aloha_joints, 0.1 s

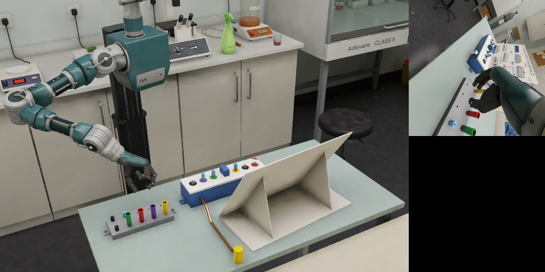R joints 29 80 -43 112 97 -43 -66, 476 -275 99, 36 -8 -93, 23 97 0, 29, tips 15 25 124, 24 69 125, 6 69 125, -10 40 66, -22 39 60. Torso joints 750. Base. Camera 1572 -827 968, -70 52 -49, 62 79 -4
[0.512, 1.392, -0.758, 1.956, 1.701, -0.744, -1.148, 0.31, 0.015, 0.025, 0.124, 0.024, 0.069, 0.125, 0.006, 0.069, 0.125, -0.010, 0.040, 0.066, -0.022, 0.039, 0.060, 0.750, 0.000, 0.000, 0.000]

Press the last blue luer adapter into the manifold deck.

[0.429, 1.457, -0.743, 1.845, 1.912, -0.700, -1.418, 0.31, 0.015, 0.025, 0.124, 0.024, 0.068, 0.125, 0.006, 0.069, 0.125, -0.010, 0.040, 0.066, -0.021, 0.039, 0.060, 0.750, 0.000, 0.000, 0.000]
